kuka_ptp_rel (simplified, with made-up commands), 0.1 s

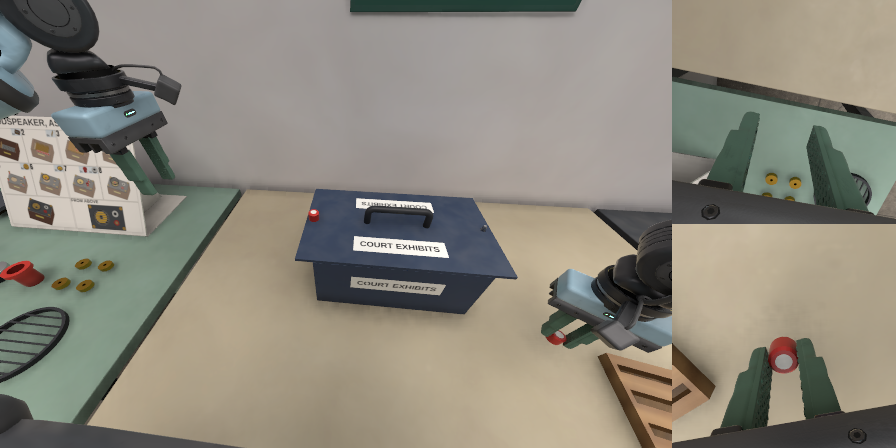R joints 118 78 -93 126 -92 87 -98, 390 -361 903, 0 0 -100, 55 84 0, 21. L joints 141 56 -90 95 105 -107 130, 497 344 1101, 0 0 -100, -100 1 0, 38. Torso joints 396. Base. Head 6 43. Camera 200 8 1305, 73 7 -68, 10 -100 0

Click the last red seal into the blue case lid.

R: PTP_REL {A1 1.51, A2 -3.01, A3 1.45, A4 -2.41, A5 2.16, A6 2.06, A7 0.65}
R: GRIP(8.7)
L: PTP_REL {A1 -0.06, A2 0.01, A3 -0.03, A4 0.04, A5 -0.02, A6 0.05, A7 0.01}
